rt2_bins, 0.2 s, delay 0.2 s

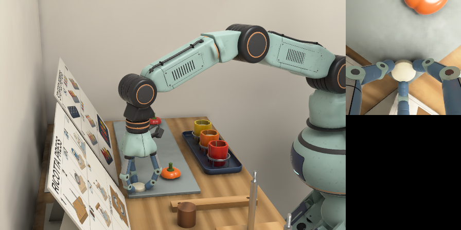R 558 365 25, 0 1 -100, -42 91 1, 33, tips 0 -24 146, 21 12 147, -22 12 146. Camera 482 1495 616, -1 -94 -33, -100 0 2

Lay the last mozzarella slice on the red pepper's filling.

0 125 126 137 128 128 128 223 128 128 128 128 128 128 128 128 128
